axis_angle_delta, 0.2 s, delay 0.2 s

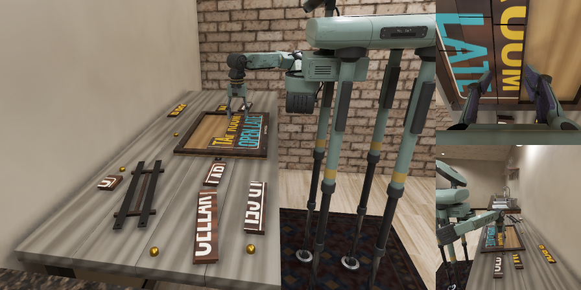R 497 -121 44, 0 0 -100, 100 0 0, 64. Base. Camera 334 1127 479, 19 -89 -42, -98 -19 -4

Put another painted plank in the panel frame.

position: 2.0 -3.9 2.6; rotation: -0.08 -0.10 -0.99 0.3
base: 0.0 0.0 0.0
